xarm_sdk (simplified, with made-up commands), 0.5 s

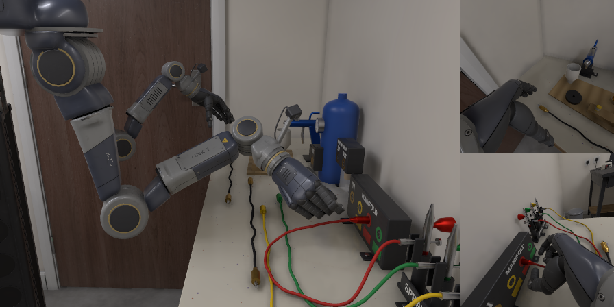R 528 -455 879, 72 -34 -60, -41 -91 2, 18, tips 17 24 107, 17 70 107, 6 44 74, -10 41 64, -21 39 59. L 550 200 918, 22 -42 -88, -88 -47 0, 96, tips 15 12 123, 21 -106 124, 4 -106 125, -13 -107 122, -28 -104 102. Base. Camera 79 -946 1179, 39 87 -29, 91 -41 0
right.set_servo_cartesian([528.2, -455.2, 879.1, 177.6, -52.9, -22.4])
right.set_gripper_position(155)
right.move_thumb(16.7, 24.2, 106.5)
right.move_index(17.1, 69.7, 107.5)
right.move_middle(6.2, 43.8, 74.3)
right.move_ring(-9.8, 40.7, 64.3)
right.move_little(-21.4, 38.8, 59.4)
left.set_servo_cartesian([550.2, 199.7, 917.6, 179.9, -28.3, -62.0])
left.set_gripper_position(850)
left.move_thumb(15.0, 12.0, 123.1)
left.move_index(21.1, -105.6, 124.2)
left.move_middle(4.0, -106.2, 125.3)
left.move_ring(-12.6, -106.9, 121.5)
left.move_little(-28.2, -104.4, 102.2)
base.move(0.0, 0.0, 0.0)

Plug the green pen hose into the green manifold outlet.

right.set_servo_cartesian([523.5, -407.2, 889.4, 174.2, -48.4, 0.7])
right.set_gripper_position(152)
right.move_thumb(16.6, 24.2, 106.5)
right.move_index(17.1, 68.8, 107.5)
right.move_middle(6.2, 44.0, 74.7)
right.move_ring(-9.8, 40.7, 65.6)
right.move_little(-20.8, 38.9, 58.6)
left.set_servo_cartesian([550.2, 199.9, 917.5, 179.8, -28.4, -62.0])
